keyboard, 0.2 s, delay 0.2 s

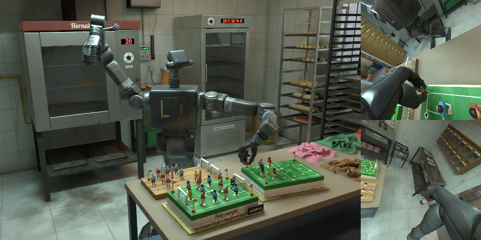R -416 165 1682, 0 100 0, -12 0 -99, 96, tips 15 -12 123, 21 106 124, 4 106 125, -13 107 122, -28 104 102. L 324 653 1572, -4 100 -4, 77 1 -64, 7, tips 15 -35 124, 24 -56 125, 6 -57 125, -10 -43 57, -21 -42 52. Base. Camera 756, 0 26 96, 100 1 0

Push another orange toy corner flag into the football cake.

L> f7 w1 x7
